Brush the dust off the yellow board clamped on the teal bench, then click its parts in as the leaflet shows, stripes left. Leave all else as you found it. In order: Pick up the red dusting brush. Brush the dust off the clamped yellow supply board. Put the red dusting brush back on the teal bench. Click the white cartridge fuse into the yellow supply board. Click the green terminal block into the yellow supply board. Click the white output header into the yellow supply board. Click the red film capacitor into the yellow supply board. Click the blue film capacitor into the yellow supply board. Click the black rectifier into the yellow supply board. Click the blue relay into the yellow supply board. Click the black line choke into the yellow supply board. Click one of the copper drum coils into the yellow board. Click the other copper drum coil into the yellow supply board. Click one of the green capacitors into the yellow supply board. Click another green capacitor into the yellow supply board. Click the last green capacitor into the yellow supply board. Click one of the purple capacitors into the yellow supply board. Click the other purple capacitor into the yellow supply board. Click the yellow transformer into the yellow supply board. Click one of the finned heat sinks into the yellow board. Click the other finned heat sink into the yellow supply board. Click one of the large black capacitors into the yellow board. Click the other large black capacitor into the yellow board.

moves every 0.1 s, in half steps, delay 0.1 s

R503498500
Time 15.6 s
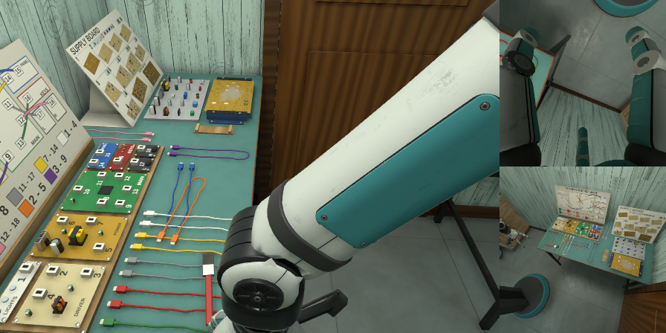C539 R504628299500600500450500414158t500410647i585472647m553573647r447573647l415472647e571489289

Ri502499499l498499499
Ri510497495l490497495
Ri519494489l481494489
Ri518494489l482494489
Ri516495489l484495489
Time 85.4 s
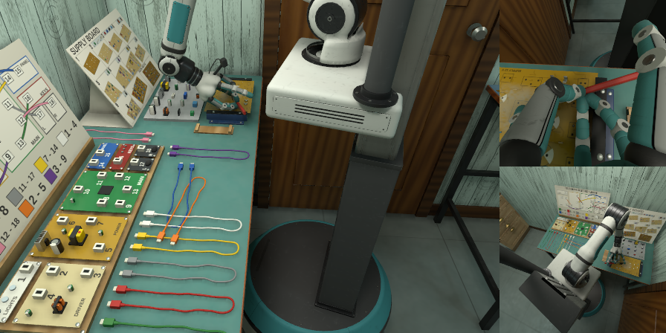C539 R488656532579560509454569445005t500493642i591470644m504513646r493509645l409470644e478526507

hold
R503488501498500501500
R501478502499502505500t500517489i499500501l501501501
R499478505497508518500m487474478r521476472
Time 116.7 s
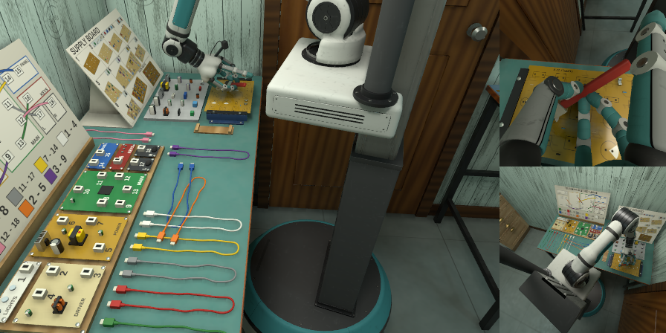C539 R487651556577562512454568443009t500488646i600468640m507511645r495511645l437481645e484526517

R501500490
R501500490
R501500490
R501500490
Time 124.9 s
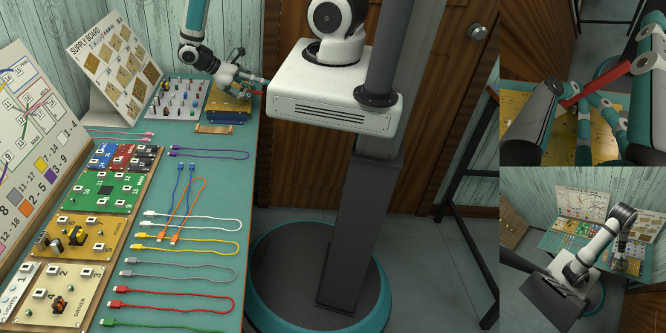C539 R501651542577562513454568443009t500488646i600468640m507511645r495511645l438480645e486518513

R503498489
R501500490
R501500490
R503500489
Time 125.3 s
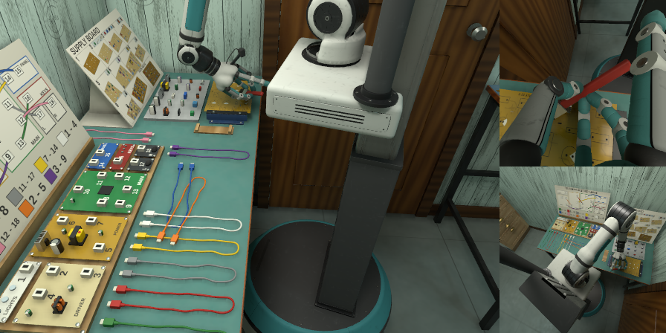C539 R501651540577562513454568443009t500488646i600468640m507511645r495511645l438481646e486518512

R503500489
R501500490
R501500490
R501500490
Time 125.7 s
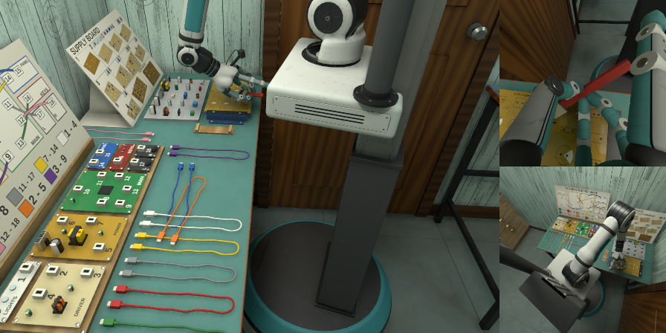C539 R501651538577562513454568443009t500488646i600468640m507511645r495511645l437481646e485517511

R501498490
R501498490
R503500489
R503500489
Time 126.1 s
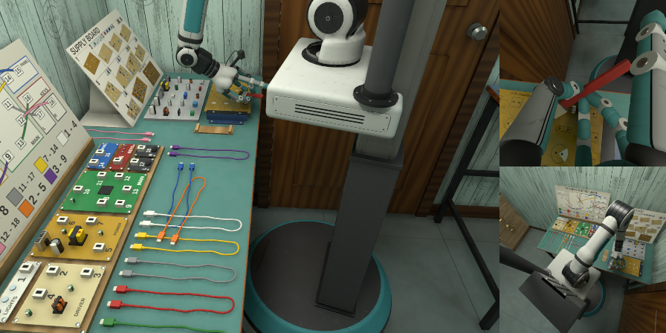C539 R501651536577562513454568443009t500488646i600468640m507511645r495511645l437481646e485517510

R501500490
R501500490
R501500490
R501500490
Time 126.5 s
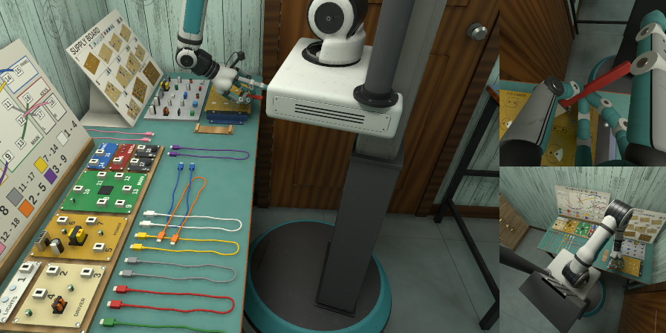C539 R501651533577562512454569444009t500488646i600468640m506511645r495511645l438479646e484517509

R501500490l500501501
R498500489
R498500489l500502502
R501498490l501505502
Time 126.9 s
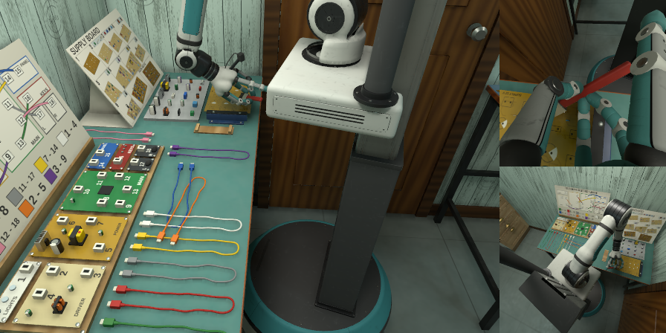C539 R500651531577562513454568443009t500488646i600468640m506511645r495511645l438478647e484517507

R504498491l501506501
R504500491l501507500
R501500490l501507498
R501500490
